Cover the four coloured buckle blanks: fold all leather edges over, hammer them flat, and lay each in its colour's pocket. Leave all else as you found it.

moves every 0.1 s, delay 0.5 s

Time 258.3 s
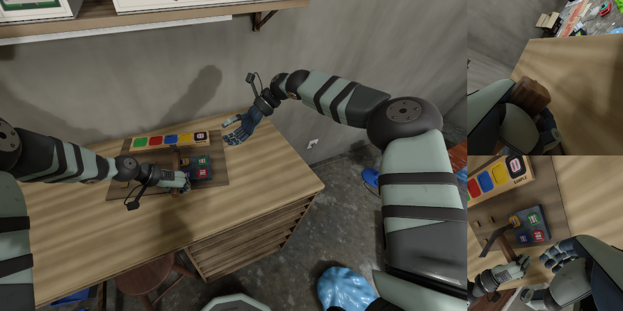C548 R496594358412509453502599515044t513511604i517567605m504567605r489568602e568549308 L459622331509599512402511481000t515474589i517464589m505465564r492468561e425527277 E492548

L499471496t501491496i503509492
L499400496t500497498i501505495
L497413501t500502500i501501498
L490465508
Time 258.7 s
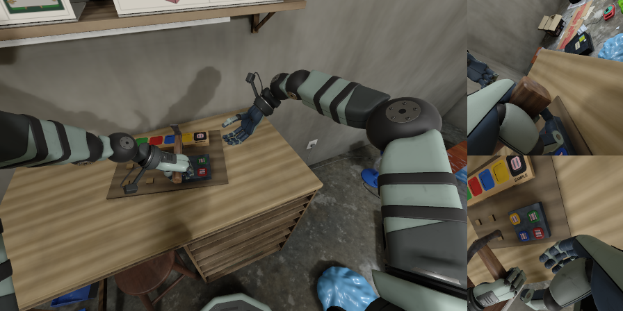C548 R496594359412509454502599515044t513511604i517567605m504567605r489568602e567550309 L464633333509599511402510481000t515473589i517464588m505465563r492468561e427539288 E492548

L488537513t500502500
L492596509
L498595501i500500499
L501503497t500499500i501501499e497503501
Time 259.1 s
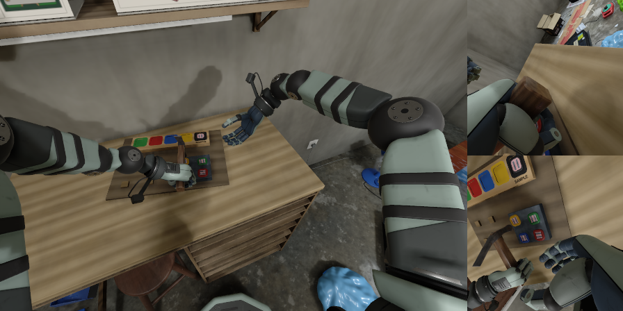C548 R496593358412509453502599516044t513511604i517567605m504567605r489568602e568550309 L463618334508599513402511481000t515471588i517463589m505465563r492468561e427525278 E492548

L501411496i500500499
L502402494t500503501i500498501
L501452494t500500501i500501500
L499490500t500499500i500501500
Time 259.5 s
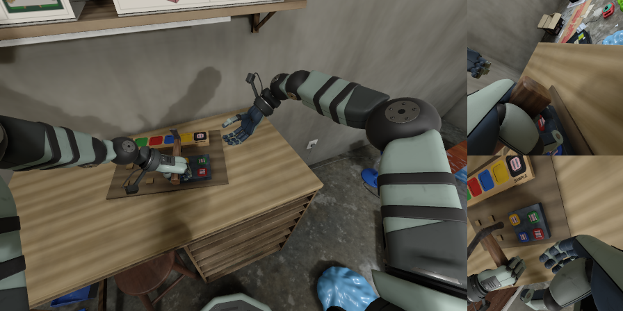C548 R496594359412509454502599515044t513511604i517567605m504567605r489568602e568550308 L460641336509599510402511481000t515474588i517463588m505465563r492468561e426545289 E492548

L498501504t501490496i502508494m501500497
Lt502483491i503513488
Lt502484491
Lt501490495i503510491
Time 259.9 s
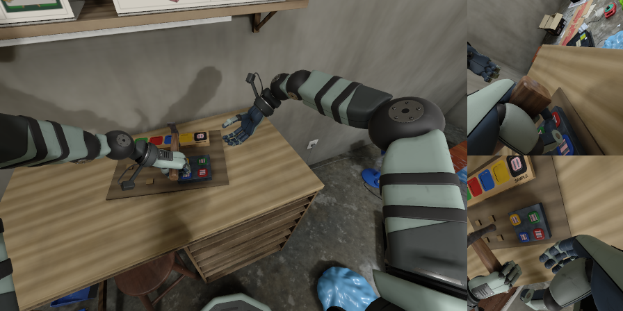C548 R496593359412509454502599516044t513511604i517567605m504567605r489568602e568550309 L460616336508599512402511481000t515475589i517462588m505465563r492468561e425526278 E492548

Lt501495498i502506494
Lt500500499i501502497
Lt500502500i501501498
L502499495501500497500
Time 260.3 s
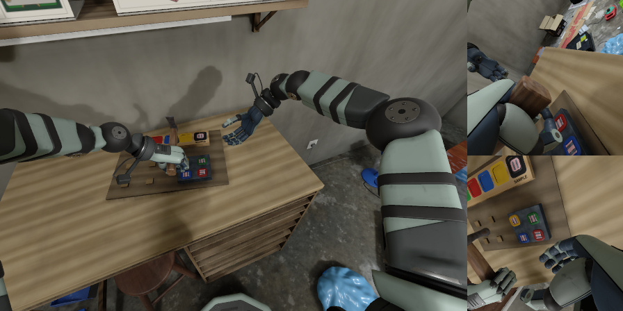C549 R496594358412509454502599515044t513511604i517567605m504567605r489568602e568550307 L460617336509599511402511481000t515471588i517463588m506465563r492468561e426526276 E492548

L505498487502501493500
L504529487502501492500
L501579493
L500605498
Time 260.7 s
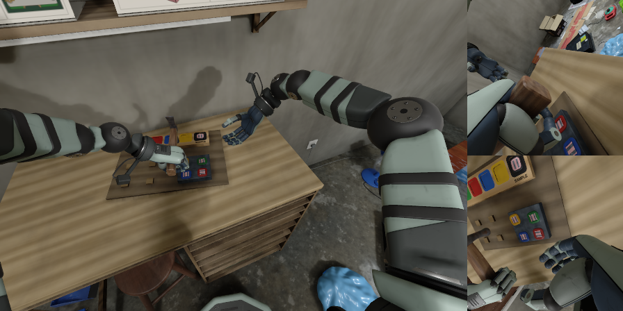C548 R496594358412509454502599515044t513511604i517567605m504567605r489568602e568550308 L460617336509599511402511481000t515471588i517463588m506465563r492468561e425527277 E492548

L500534500
L500436500t500499500
L499394497499500501500t500502501i500499501m500500496
L495426497496500500500t500499500i500501499
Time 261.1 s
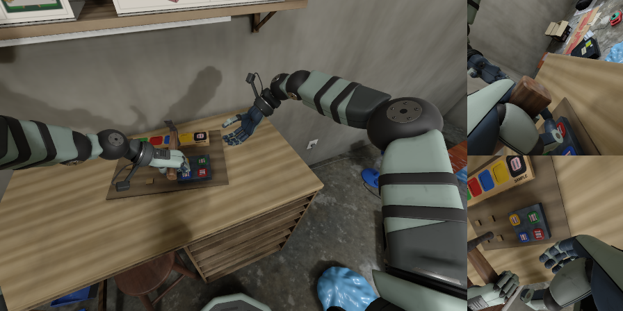C548 R496594359412509454502599516044t513511604i517567605m504567605r489568602e568550309 L462625333517598512404519482000t515473588i517463588m506465563r492468561e421537284 E492548

L490484503494500499500t500498500i501502499
L491555507495500499500t501489495i502509493
L496604506t502484491i503513488
L500569500t501489495i502510492
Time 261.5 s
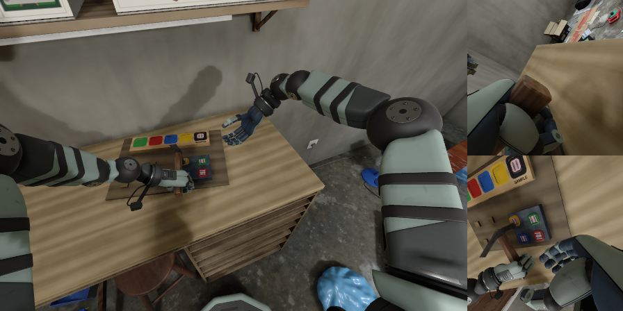C549 R496594358412509453502599515044t513511604i517567605m504567605r489568602e569550307 L462627332518598512404520482000t515473588i517463588m506465563r492468561e422530277 E492548

L501469497t500495498i501507495
L502397495t500501500i501502498
L512414497t499502501i500501499
L519471501t500502500
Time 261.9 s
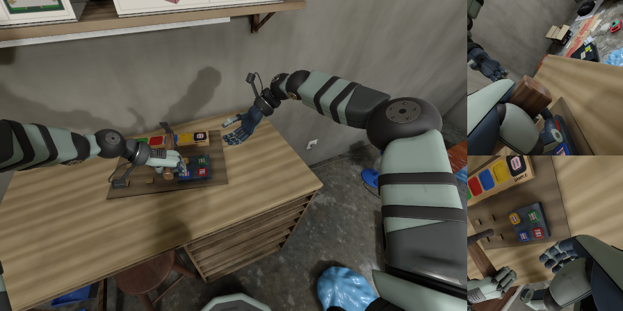C548 R496594359412509454502599515044t513511604i517567605m504567605r489568602e568550309 L459631334518598505404519481000t515472588i517463588m506466563r492468561e419543287 E492548

L514545506
L505599506t500499499i500502498
L499587500t501492496i502507494
L499492497t502486494i503510491
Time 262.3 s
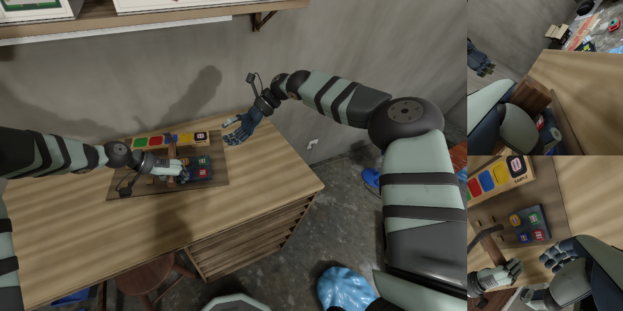C548 R496593358412509453502599516044t513511604i517567605m504567605r489568602e568550309 L460615334518598506404519481000t515472588i517463589m505466563r492468560e420529278 E492548

L499406496t501492497i502507494e497442463
L497406499t500498499i501504497
L490455506499500500500t500501500i501502498
L488528512
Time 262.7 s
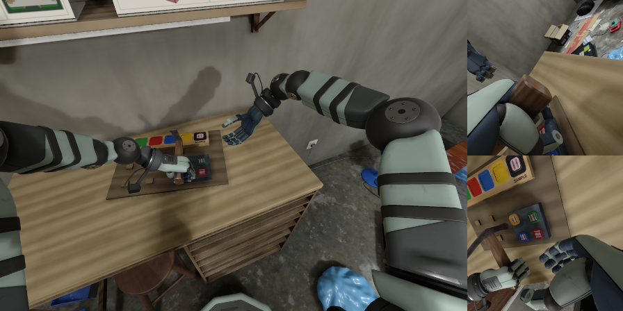C548 R496594359412509454502599515044t513511604i517567605m504567605r489568602e568550308 L464640335518598504404519481000t514473588i517463588m505466563r492468561e422547289 E492548

L493590510
L498600502i501501498
L500513497
L501417496t500499500i501502499
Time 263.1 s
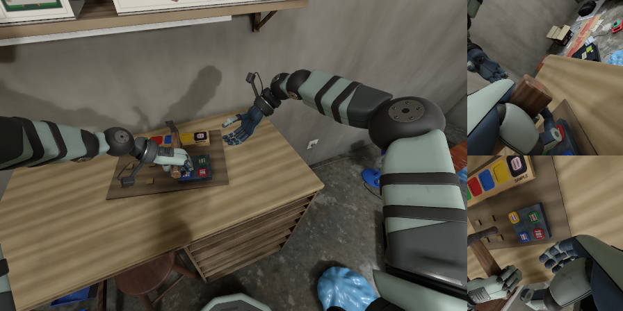C548 R496593359412509454502599516044t513511604i517567605m504567605r489568602e567550310 L462613337518598506404519481000t515472588i517463589m505466563r492468561e420530280 E492548

L502400494t500501501i500501500
L502446495500500501500t500499500i500502499
L500487500
hold
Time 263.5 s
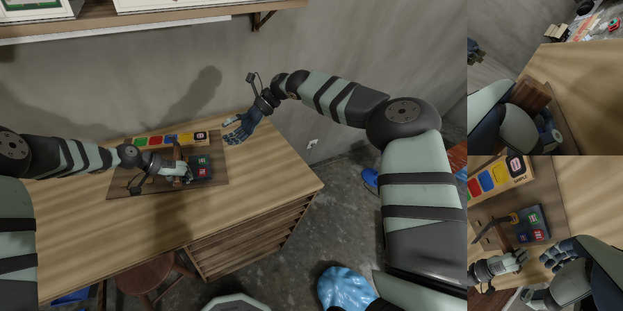C549 R496594358412509454502599515044t513511604i517567605m504567605r489568602e569550306 L461639337519598504404519481000t515473588i517463588m505466563r492468560e421546287 E492548

hold
Li500502499
hold
L502501493503502502500
